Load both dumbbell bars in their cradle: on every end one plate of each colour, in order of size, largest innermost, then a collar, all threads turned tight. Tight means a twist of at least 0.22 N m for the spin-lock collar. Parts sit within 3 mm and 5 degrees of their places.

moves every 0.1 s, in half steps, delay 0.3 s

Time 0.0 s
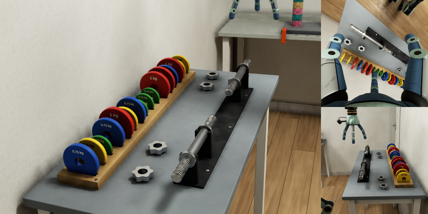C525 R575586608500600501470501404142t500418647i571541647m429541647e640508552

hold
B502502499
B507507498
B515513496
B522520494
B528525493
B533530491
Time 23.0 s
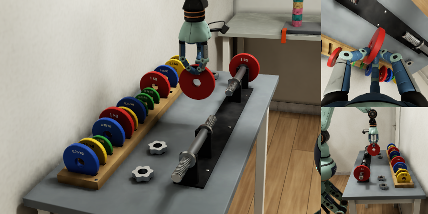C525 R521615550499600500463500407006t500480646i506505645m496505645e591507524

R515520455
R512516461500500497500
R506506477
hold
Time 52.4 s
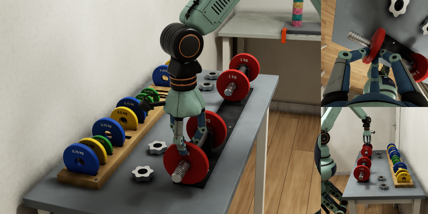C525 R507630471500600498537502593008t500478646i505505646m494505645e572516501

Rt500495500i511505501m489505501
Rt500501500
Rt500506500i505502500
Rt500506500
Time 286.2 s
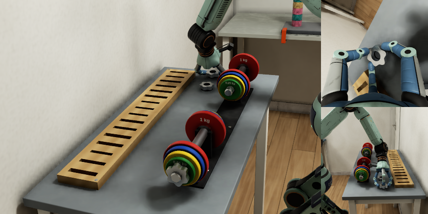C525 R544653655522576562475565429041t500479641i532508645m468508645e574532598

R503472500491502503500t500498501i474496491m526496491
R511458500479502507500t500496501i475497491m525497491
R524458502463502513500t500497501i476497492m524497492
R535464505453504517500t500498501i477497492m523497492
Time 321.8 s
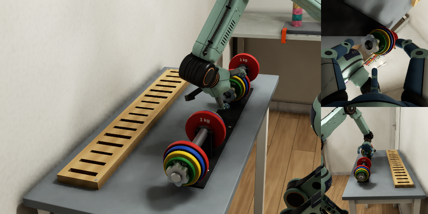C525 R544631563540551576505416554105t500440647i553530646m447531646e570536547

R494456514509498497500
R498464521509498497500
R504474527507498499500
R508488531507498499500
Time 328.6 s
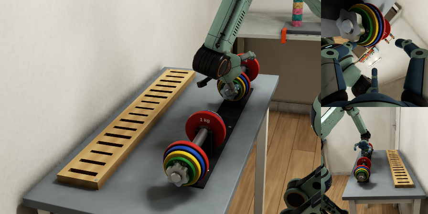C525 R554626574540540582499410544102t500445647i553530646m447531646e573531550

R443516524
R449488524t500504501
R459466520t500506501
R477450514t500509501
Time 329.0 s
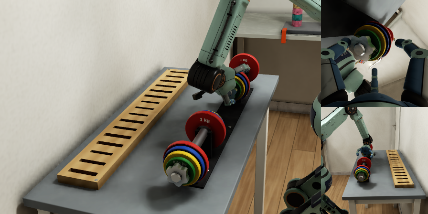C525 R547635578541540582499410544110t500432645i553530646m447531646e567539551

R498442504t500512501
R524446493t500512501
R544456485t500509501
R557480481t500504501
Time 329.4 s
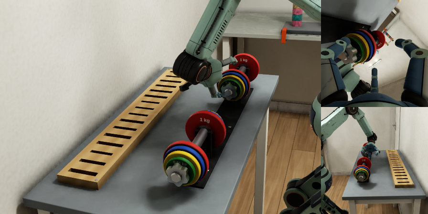C525 R540625581540540582502410543108t500436646i553530646m447531646e569536554

R556502480t500499501
R540518484t500496500
R524526491t500493499
R513530496t500491499
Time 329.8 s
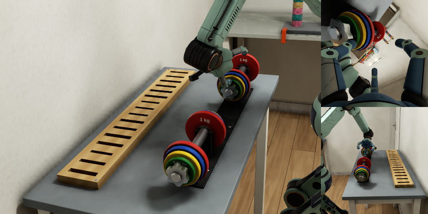C525 R551620577540540582501410543100t500447647i553530646m447531646e575529553

R506532497t500490499
R497534500t500489499
R492532500t500501500i495497500m506496500
R499520490t500508500i489494500m511493500
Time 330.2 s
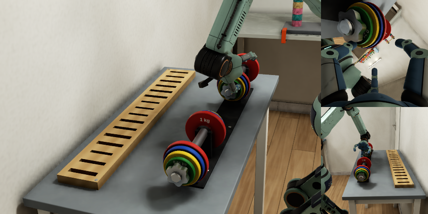C525 R555626576540540582499410544102t500445646i553530646m447531646e574531551

R505508476500502503500i489494500m511494500
R495504469494504497500t500506500i491495500m505497500
R481504466487504490500t500503500m505497500
R474504464483506486500i496498500m504498500
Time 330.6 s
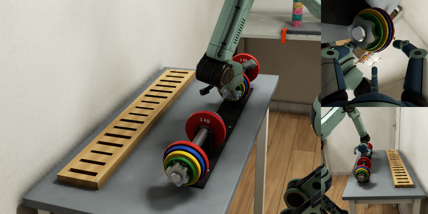C525 R556630573541540582499410544084t500451646i544525646m456525646e572533549

R471506467482506484500t500510499i487492498m515491498
R472510474479506481500t500504500i495497500m504497500
R476514484476506478500t500499500i502501500m498501500
R479518495475508477500i506504501m494504501
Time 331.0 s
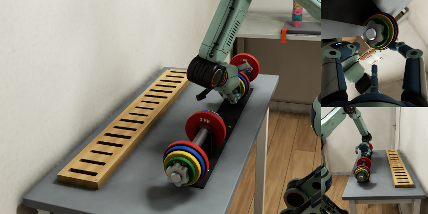C525 R551631565548544576493416554069t500456646i536521646m463521646e569537547

R482520504475508477500
R483518505476508478500
R484518507476508478500
R483520508475506477500
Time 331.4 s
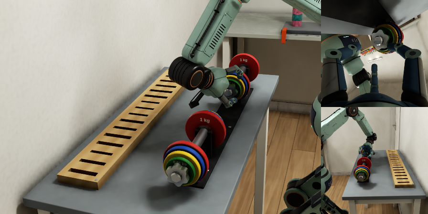C525 R546635563560548565482429569071t500456646i537522647m462522646e564543550

R484520507476506478500
R491512503485504487500
R497504500496502496500
R500500500
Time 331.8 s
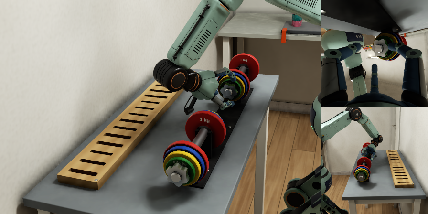C525 R543639564571547553476446581072t500456646i538522647m462522647e559550554

hold
R501502501
R510508507
R518516516t500506500i495497500m505497500
R522518517t500512500i490494500m510494500
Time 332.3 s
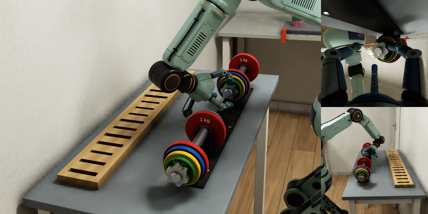C525 R543639564572547551475448582072t500456646i538522647m462522647e558551554

R522516517t500511500i490494500m510494500
R514506512t500510500i490494500
R504500507t500503499i491496497m510496497
R498498507t500511495i478489491m523489491
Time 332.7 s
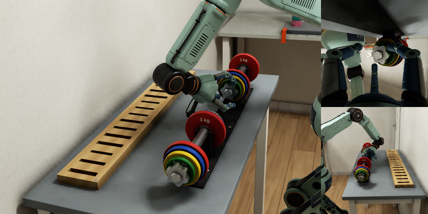C525 R547643567572547551475448582058t500464646i532519647m466519647e559550556

R500496508t500520490i466483482m535483482
R498496507t500521490i464483480m538483480
R498496504t500511494m537487481
R499498501t500501500i466490483m535490483
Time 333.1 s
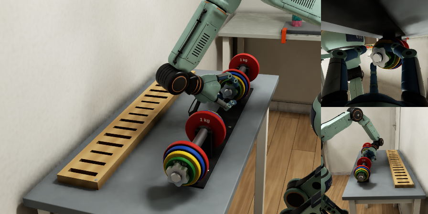C525 R548643569572547551475448582046t500476643i531513646m467513646e559550557

R499498501501500501500t500496503i469493486m532493486
R499498501505500511500t500496503i471494488m530495488
R499498501509500524500t500496503i472496489m529496489
R500498500512500530500i473497490m528497490
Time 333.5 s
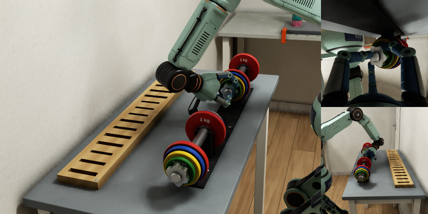C525 R547642571572547551475448582035t500488637i531507645m468507645e559549557

R500498500513500531500i474499491m527497491
R500500500513500531500t500500499i475500491m525496491
R501500501512498533500i475500492m524497492
R501500501512498533500i476501492m524496492
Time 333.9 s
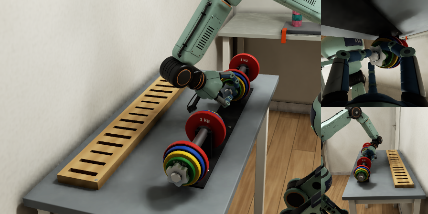C525 R547642571564555555485439578038t500483640i531506645m468508645e563542557

R501500501512500533500t500502500i474500491m526494491
R500500500512500533500t500503499i472499490m528492490
R500500503513500531500t500504499i471499489m528490489
R500500503515500533500i471500489
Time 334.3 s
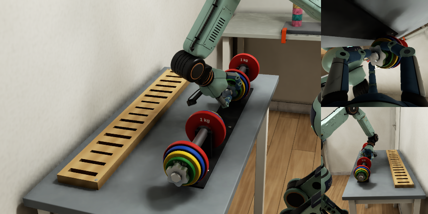C525 R547642571550562560500431572038t500483640i531506645m468510645e568535555

R499500501513498534500t500502499i472502490m527490490
R500502503513498534500i473504491m526489490
R500502503512498533500t500501499i474505491m525489490
R499500501508498520500i474506492m525489491
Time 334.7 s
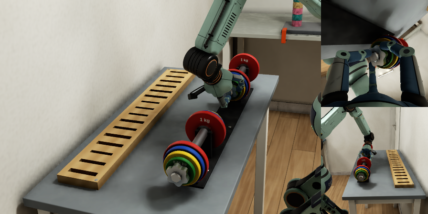C525 R547642571536566566517426565038t500484640i530504645m467510645e573531554

Rm526488491
Rt500502499i472506491m528487489
R499500501501500504500t500503498i471506490m528486488
Rm528486488
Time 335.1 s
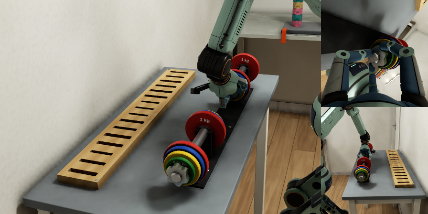C525 R547642571525567570528426561038t500484639i530504645m466510645e575529553

Rt500503499m528485488
Rt500503499i471506490m529485488
R499500501
Rt500501499i486499495m516492495
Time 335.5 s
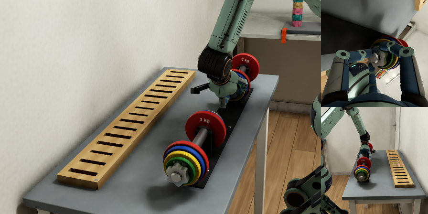C525 R547642571524567570529426561038t500485639i529504645m466510645e575529553

R499502499500500500500t500500499i500499500m501500500
R499504496499500496500t500498500i502501500m499501500
R497506494497500494500t500496501i503503500m497502500
R499506493499500496500t500485504i509509501m493507501
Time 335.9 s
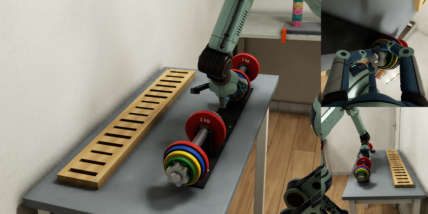C525 R547642571524567570529426561039t500484639i530504644m465510645e575529553

R500504494497500494500t500479506i509514501m490510501
R499504493496500493500t500481505i505513501m496510501
R497502491496500493500t500487504i501509501m503505501
R495494489496500490500t500493502
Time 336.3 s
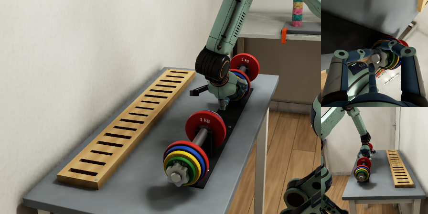C525 R547643569527567569525426562055t500474642i536510645m460515646e574531552

R490482481493500484500m504500500
R488464479493500481500t500498500i500501500
R489444480495500486500
R493426487497500491500
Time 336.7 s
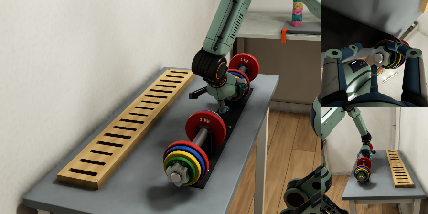C525 R546642567532567567520426564072t500457647i539521647m460522647e573532552

R499412496499500496500
R500404500
R500400500
R500408500
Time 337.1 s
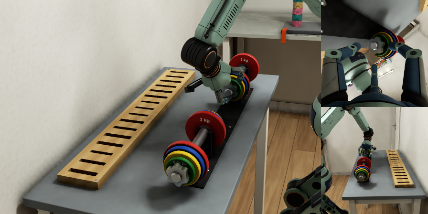C525 R544629563538566565513427567072t500456647i539522647m461522646e577526554

R500424500
R500448500
R500478500
hold
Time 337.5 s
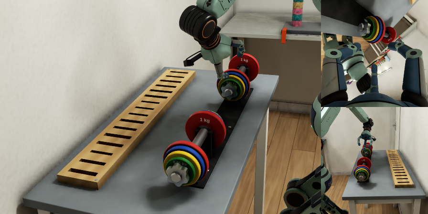C525 R544609563538566565513427567072t500456647i539522647m461522646e586518557

hold
hold
hold
hold
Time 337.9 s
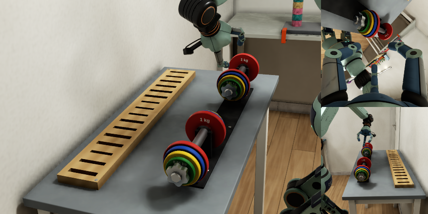C525 R544604563538566565513427567073t500456647i539522647m461522646e587518558

hold
hold
hold
hold
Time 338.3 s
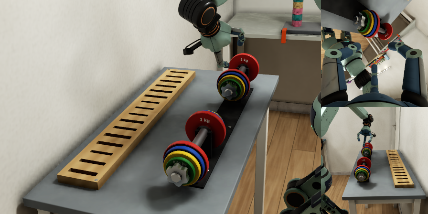C525 R544604563538566565513427567073t500456647i539522647m461522646e587518557

hold
hold
hold
hold
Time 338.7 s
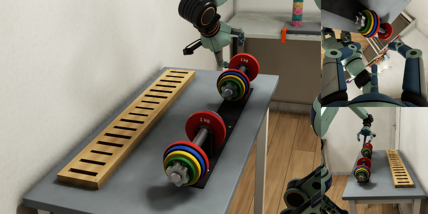C525 R544604563538566565513427567073t500456647i539522647m461522646e587518557

done
